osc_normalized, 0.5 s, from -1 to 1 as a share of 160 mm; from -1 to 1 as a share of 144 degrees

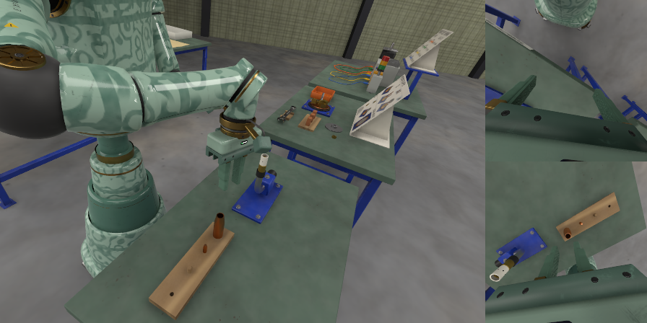R 450 -285 1027, 2 -9 -100, -62 -78 5, 29. L 403 84 895, 0 0 -100, 0 100 0, 110. Base. Camera 473 -693 1376, -1 81 -58, 98 11 14

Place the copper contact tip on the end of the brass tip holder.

[-0.175, -0.309, -0.590, 0.028, 0.012, 0.172, 0.48, 0.000, 0.000, 0.000, 0.000, 0.000, 0.000, -1.00, 0.000, 0.000, 0.000]
